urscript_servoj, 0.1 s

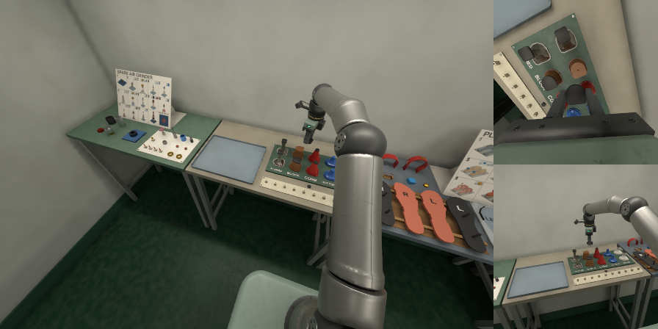R joints -5 55 12 51 -11 73 -57, 725 113 151, 2 -1 -100, 95 -32 3, 38. Torso joints 539. Base. Camera 7 176 706, 63 22 -75, 33 -94 0
servoj([-0.0797, 0.9643, 0.2086, 0.8887, -0.1949, 1.2826, -0.9883])
rq_move(167)
set_torso([0.539])
set_base([0.000, 0.000, 0.0000])

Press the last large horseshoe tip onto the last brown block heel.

servoj([-0.1029, 1.0706, 0.2502, 0.7150, -0.2295, 1.3697, -1.1968])
rq_move(190)
